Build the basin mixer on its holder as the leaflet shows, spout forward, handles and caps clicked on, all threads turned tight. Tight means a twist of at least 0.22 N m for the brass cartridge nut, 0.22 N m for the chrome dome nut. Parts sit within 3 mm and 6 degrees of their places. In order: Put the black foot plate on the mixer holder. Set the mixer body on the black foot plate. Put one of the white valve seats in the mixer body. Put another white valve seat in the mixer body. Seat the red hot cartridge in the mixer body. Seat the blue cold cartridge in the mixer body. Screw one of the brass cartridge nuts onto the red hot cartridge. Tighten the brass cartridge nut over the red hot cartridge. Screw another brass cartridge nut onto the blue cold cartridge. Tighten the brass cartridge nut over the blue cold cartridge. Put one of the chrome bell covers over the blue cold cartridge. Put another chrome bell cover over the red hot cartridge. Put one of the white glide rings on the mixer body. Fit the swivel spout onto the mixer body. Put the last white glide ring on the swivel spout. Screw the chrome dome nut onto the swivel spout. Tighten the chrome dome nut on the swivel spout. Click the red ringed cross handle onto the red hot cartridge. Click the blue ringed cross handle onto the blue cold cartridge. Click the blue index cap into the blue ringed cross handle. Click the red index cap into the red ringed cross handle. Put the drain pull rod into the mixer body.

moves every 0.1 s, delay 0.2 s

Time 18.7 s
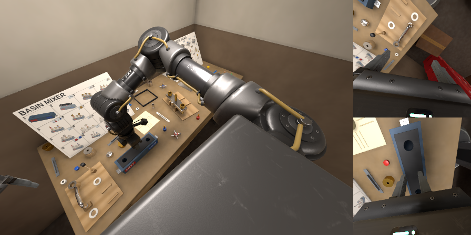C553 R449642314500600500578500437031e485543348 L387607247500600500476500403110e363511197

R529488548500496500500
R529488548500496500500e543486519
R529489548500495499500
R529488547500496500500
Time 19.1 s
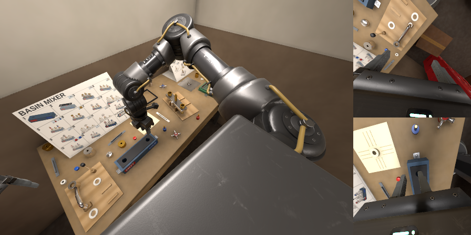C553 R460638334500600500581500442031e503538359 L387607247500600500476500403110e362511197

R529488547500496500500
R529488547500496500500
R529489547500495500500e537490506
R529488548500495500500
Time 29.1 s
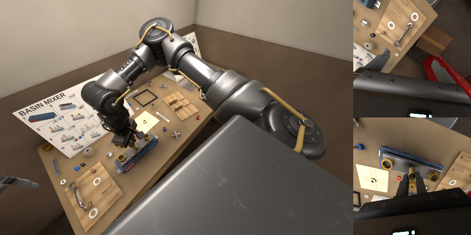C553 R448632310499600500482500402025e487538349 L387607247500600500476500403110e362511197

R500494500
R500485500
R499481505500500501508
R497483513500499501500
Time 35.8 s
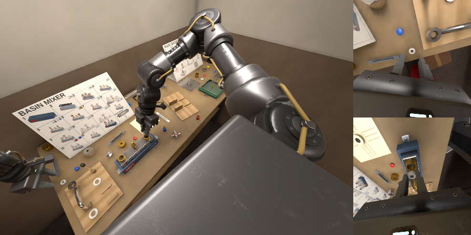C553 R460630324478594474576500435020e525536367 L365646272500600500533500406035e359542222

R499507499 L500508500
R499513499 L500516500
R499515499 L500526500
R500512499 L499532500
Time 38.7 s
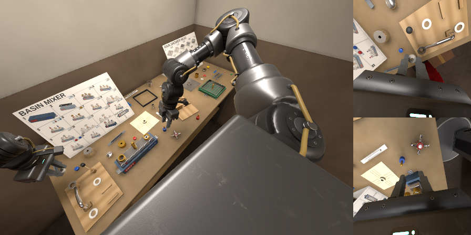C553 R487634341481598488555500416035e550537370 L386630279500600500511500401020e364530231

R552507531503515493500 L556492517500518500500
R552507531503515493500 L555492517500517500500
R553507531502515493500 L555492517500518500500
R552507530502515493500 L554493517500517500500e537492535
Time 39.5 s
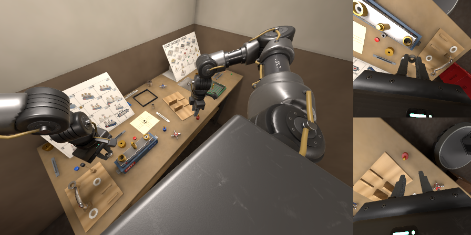C553 R529640366497600499515500401035e586545362 L429624293499600500463499407020e388525260

R502512502 L500515500
L499506500500500500500
hold
R500500499 L500499499
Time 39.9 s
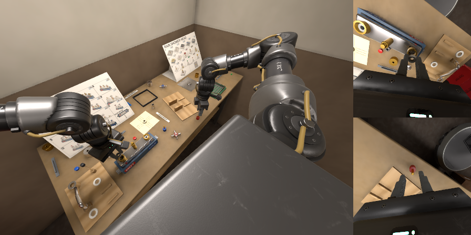C553 R536646371500600500508500400035e589549361 L436631295500600500457500410020e393530265

hold
R499504499 L499504500
R499510498 L499511500
R499519498 L500514499
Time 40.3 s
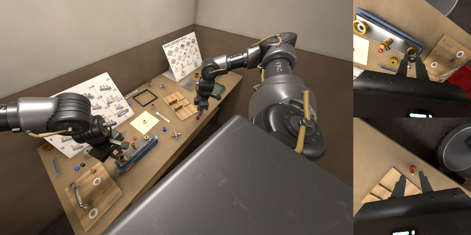C553 R536646371500600500508500400035e588549361 L435631295500600500457499410020e392530265

R499528499 L500513499
R500529500e494517502 L500510500
R500521500 L500507500
R500511500 L500504500
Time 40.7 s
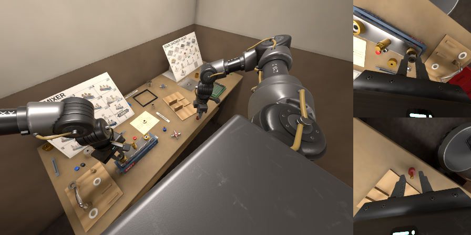C553 R536653370500600500508500400035e587552362 L435636295500600500457499410020e393534266

R500504500 L500502500
L500503499
L500503500
L500503500
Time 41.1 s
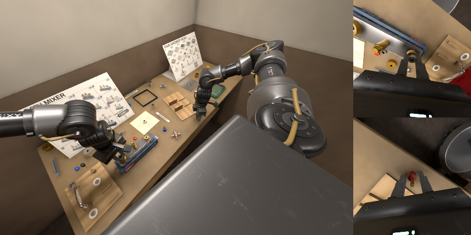C553 R536659370500600500508500400035e585556363 L435638295500600499457499410020e393536267

hold
hold
hold
R500500499500500500479 L500499499500500500511
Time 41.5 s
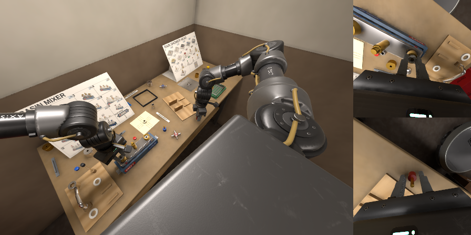C553 R536659370500600500508500400035e586556362 L435639295500600500457499410020e393536267

hold
L500500500
L500500500
hold
hold
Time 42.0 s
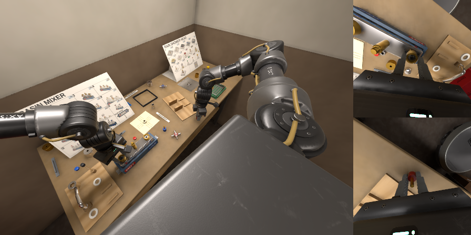C553 R536660370500600500508500400021e586556363 L435639295500600500457499410031e393536267

R500494500500500500490 L500495500
R500484500500500500490 L500487500
R498470499500500500490 L495479495
R496455497500498500500 L488475488500499500500
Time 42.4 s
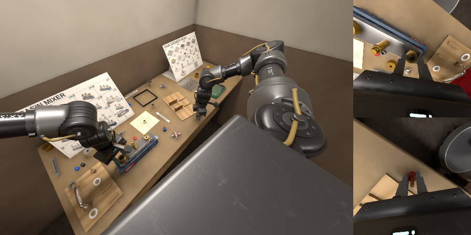C553 R536659370500600500508500400020e586556362 L435638295500600499457499410031e393536267

R489447491500496500500 L479475478500497500500
R480448484500493499500 L469477470500496500500
R469459477500489499500e475475510 L464479466500496500500
R459472471500485499500e459472515 L462479464500496499500
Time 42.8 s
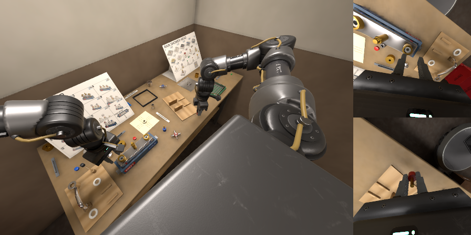C553 R534643369499600500510500401020e589550361 L431629291499600500459499409031e388529261

R455484467499483499500e450477517 L463479464500496500500
R452491465499482500500e444484516 L463479464500496500500
R452495464499482500500e439489513 L463480465499496500500
R452496464500482501500e435491508 L463480464499495500500
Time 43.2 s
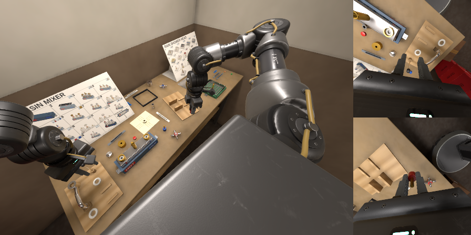C553 R519630358500600501529501404020e575540366 L417620277500600500464500407031e375521243

R452495464500482500500e435491505 L463479464500495500500
R452494465500482500500e434491500 L463479464500496500500
R452495464499482500500e434491495 L464480465499496500500
R452495465499483501500 L467482467499496500500
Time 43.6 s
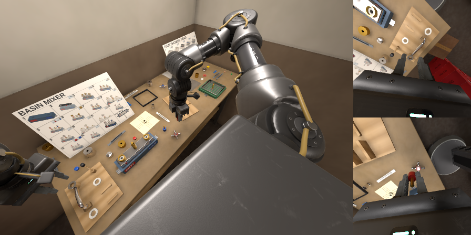C553 R500628344500600501552500415020e549536370 L402612262500600500470500405031e365516221

R452495465500483501500 L474489474500497500500
R452495465500482500500 L484499484500498501500
R453496465500482500500 L492505493
R453496466500482500500 L497504498
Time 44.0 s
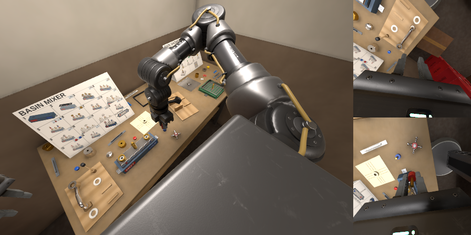C553 R481626329500600500571500430020e522533366 L389605249501600500475501403031e361514199

R453495466500482501500e448494471
R452494465500482501500e451494469
R452494464500482501500e453495465
R452495464500482500500e456496464
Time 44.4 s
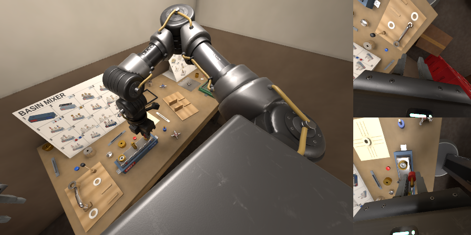C553 R462625315500600500587500450020e499531355 L387607247500600500476500403031e361516196

R456499468500484500500e462499466
R462505472499486500500e468504469
R474513481500490501500 Le501497500
R487520491500495501500
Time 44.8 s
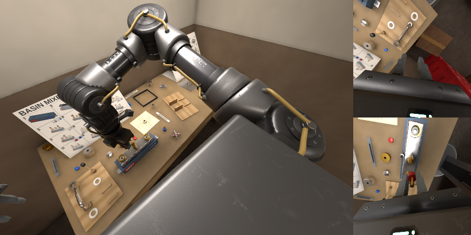C553 R443623301501600501596500473020e481530341 L387607247500600500476500403031e361516197

R497518498
R500510500
hold
R500500500
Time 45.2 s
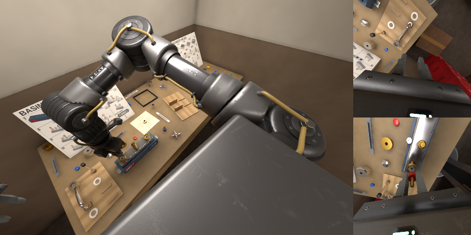C553 R435630296500600500598500482020e474535335 L387607247499600500476500403031e361515197

hold
R501501500
R501508500
R500516500
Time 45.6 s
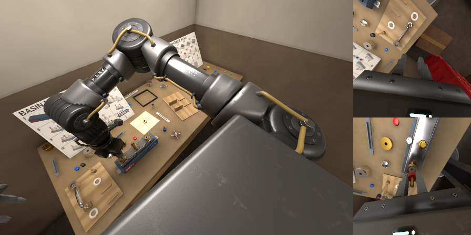C553 R435630296500600500598500482020e474536335 L387607247500600500476500403031e361515197

R500516500
R500511500
R500506500
R500505500
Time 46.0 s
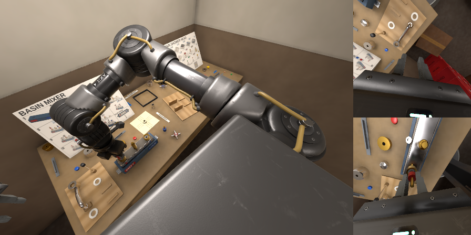C553 R435635295500600500598500482020e473539335 L387607247500600500476500403031e361515197

R500504501
R500505501
R500505500
R500505499
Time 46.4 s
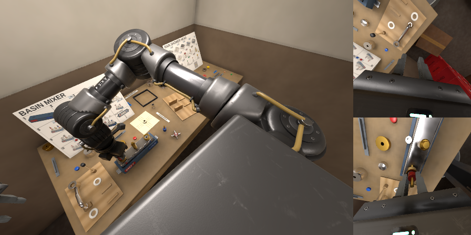C553 R435637296500600500598500482020e473541335 L387607247500600500476500403031e361515197

R501503499
R501501500
hold
hold
